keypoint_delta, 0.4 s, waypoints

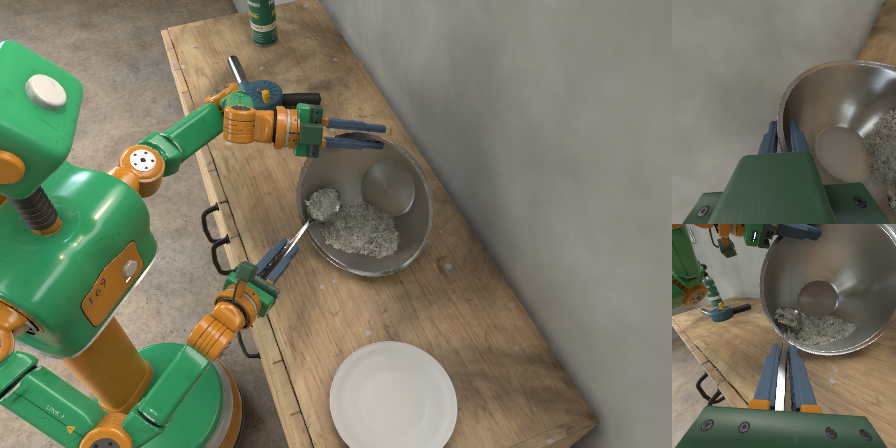R -86 807 555, 43 25 87, 85 23 -48, 12. L 70 655 680, 98 18 6, -11 83 -55, 16. Camera 878, 0 80 60, 100 0 0

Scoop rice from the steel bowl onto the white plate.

R509518485499472506490479513 L500500500503484508499510491
